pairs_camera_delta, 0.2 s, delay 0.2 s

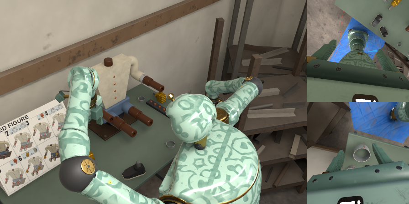R 311 89 1858, -3 79 62, -27 59 -76, 75. L -211 99 1096, -2 79 61, 41 -55 73, 110. Base. Camera 1268, 2 -79 -61

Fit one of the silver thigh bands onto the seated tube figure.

R: position x=-33 y=-8 z=+0 rotation rx=-0.7 ry=+18.0 rz=+13.6 | L: position x=+0 y=+0 z=+0 | base forward=+0 left=+0 turn_left=+0.0
